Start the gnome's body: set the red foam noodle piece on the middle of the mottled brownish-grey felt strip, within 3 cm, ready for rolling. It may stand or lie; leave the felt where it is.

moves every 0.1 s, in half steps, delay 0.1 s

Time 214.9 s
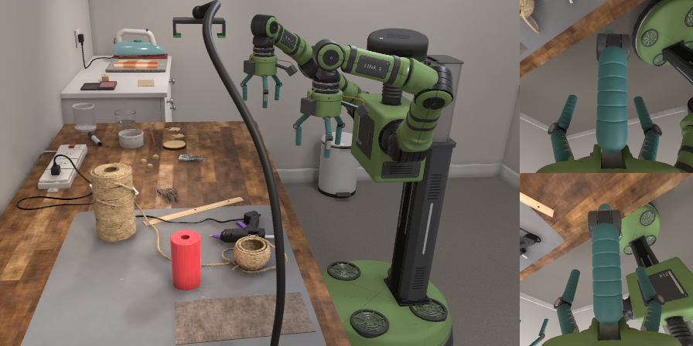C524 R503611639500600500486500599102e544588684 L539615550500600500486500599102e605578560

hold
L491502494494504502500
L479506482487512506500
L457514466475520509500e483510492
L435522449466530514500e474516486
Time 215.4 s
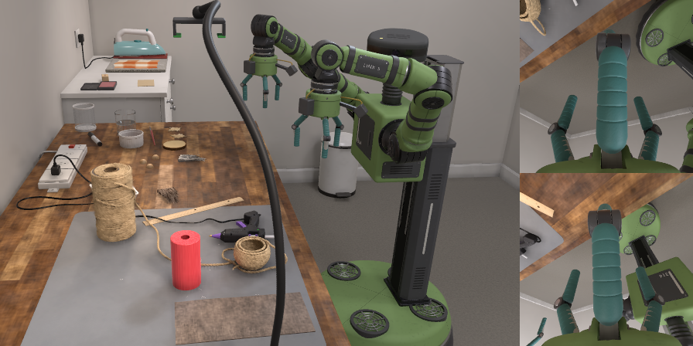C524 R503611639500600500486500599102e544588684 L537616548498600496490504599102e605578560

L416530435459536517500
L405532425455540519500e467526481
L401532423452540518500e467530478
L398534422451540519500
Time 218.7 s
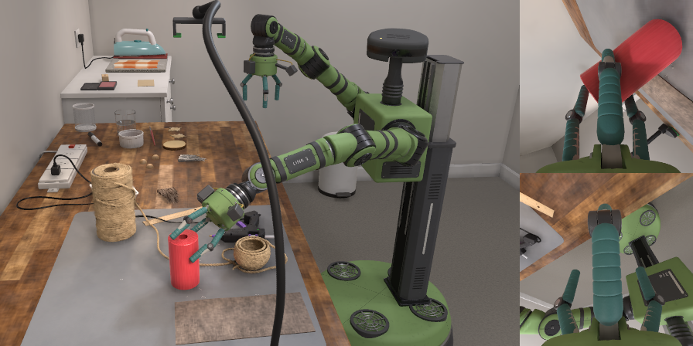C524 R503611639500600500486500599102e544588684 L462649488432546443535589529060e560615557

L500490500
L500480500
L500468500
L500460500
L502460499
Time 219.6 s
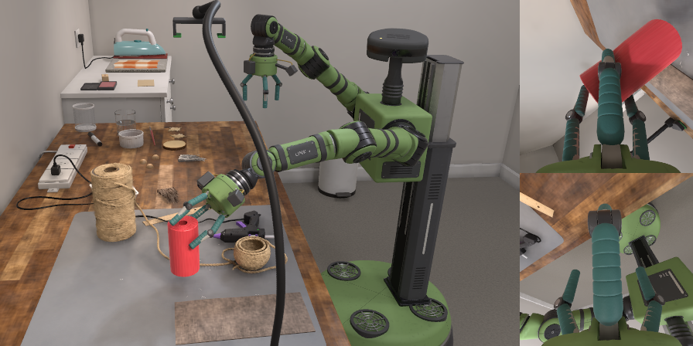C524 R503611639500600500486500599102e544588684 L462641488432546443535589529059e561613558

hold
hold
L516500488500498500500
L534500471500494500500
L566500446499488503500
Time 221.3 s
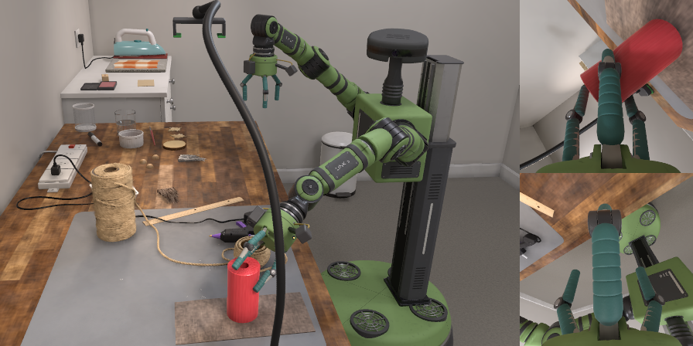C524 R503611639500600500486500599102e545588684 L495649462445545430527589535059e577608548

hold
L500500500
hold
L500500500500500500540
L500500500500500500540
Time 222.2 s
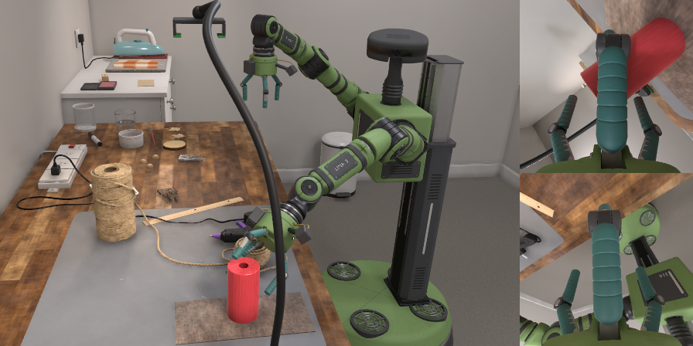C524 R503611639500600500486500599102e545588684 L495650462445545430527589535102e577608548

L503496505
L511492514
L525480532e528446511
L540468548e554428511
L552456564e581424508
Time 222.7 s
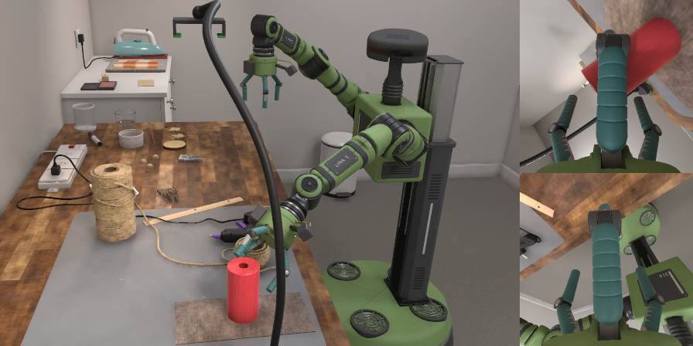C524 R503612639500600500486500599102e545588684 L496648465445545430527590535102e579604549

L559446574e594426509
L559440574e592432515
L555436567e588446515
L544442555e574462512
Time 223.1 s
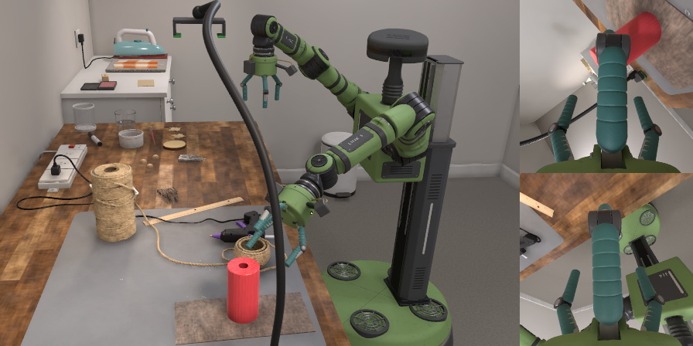C524 R503611639500600500486500599102e545588684 L506640476444544430527590535102e593591551

L530456540e551476510
L518474524e529484508
L508488512e512490507
Le504496502
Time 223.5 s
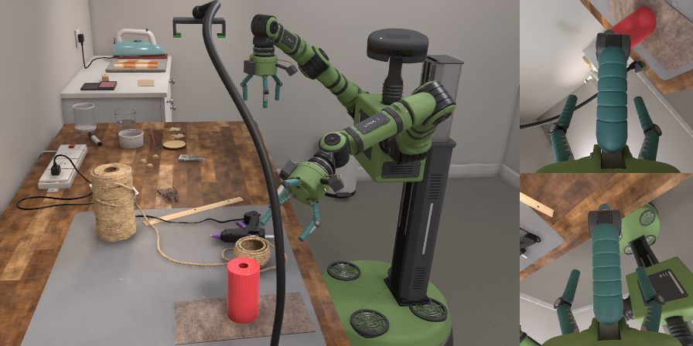C524 R503611639500600500486500599102e544588684 L512631484445544430527590535102e604585553

hold
hold
L500500500
hold
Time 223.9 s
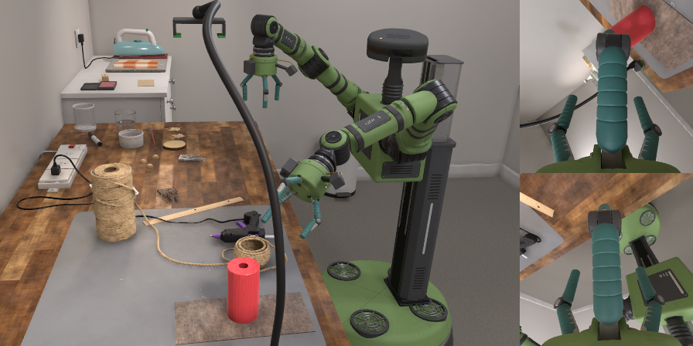C524 R503611639500600500486500599102e544588684 L512631484445545430527590535102e604585554

hold
hold
hold
hold
hold
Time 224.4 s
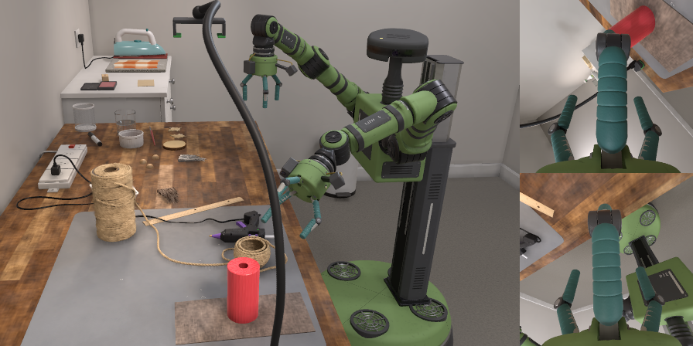C524 R503611639500600500486500599102e544588684 L512631484445545430527589535102e604585554

done
